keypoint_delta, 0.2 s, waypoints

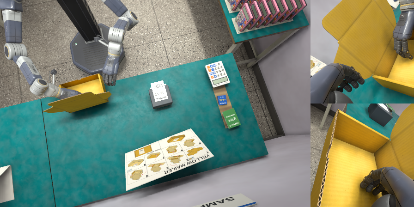R -481 1141 267, 0 100 -1, 99 0 -16, 69, tips 15 4 124, 21 88 125, 4 88 125, -13 90 122, -28 91 108. L -250 1007 353, -3 97 -22, 35 22 91, 70, tips 15 -4 124, 21 -89 125, 4 -90 125, -13 -90 122, -27 -91 109. Base. Camera 1937, 0 98 19, 100 0 0

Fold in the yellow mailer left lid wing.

R500516500498499501490503503t500502500i500501500m500500501r500500500l500500500 L504497506493499490520495492t500500500i500499500m500499500r500500500l500500500 B500500500
